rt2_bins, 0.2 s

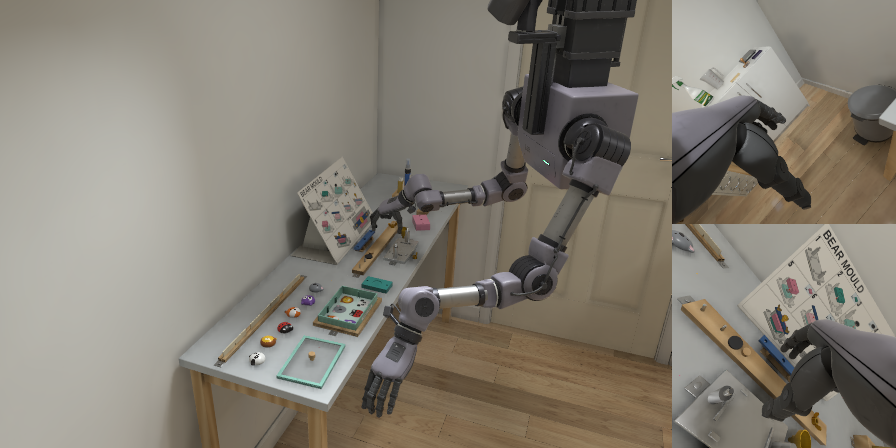R 405 -448 106, -2 -19 -98, 92 -40 6, 78, tips 15 1 125, 25 95 126, 5 93 125, -11 40 66, -27 38 60. L 590 425 118, 2 0 -100, -74 -67 -1, 96, tips 15 12 123, 26 -105 124, 5 -106 125, -16 -106 122, -40 -102 103. Base. Camera 813 1446 1048, -10 -90 -43, -99 12 -2

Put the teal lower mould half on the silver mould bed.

0 140 164 128 124 131 180 50 128 128 128 128 128 128 128 128 128 128 128 128 128 128 128 128 128 128 128 128 128 0 128 128 128 128 128 128 128 128 128 128 128 128 128 128 128 128 128 128
